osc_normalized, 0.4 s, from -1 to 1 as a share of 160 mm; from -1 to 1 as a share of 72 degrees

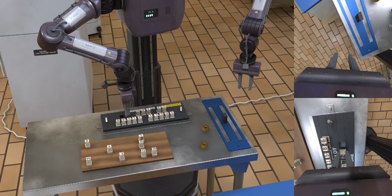R 269 -211 47, 0 0 -100, -99 17 0, 15. L 405 296 120, 0 0 -100, -68 -73 0, 34. Base. Camera 1735 -615 1118, -79 27 -55, 35 94 -4

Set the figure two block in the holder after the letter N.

[0.000, 0.000, -0.056, 0.000, 0.000, 0.000, 1.00, 0.000, 0.000, 0.000, 0.000, 0.000, 0.000, 0.38, 0.000, 0.000, 0.000]
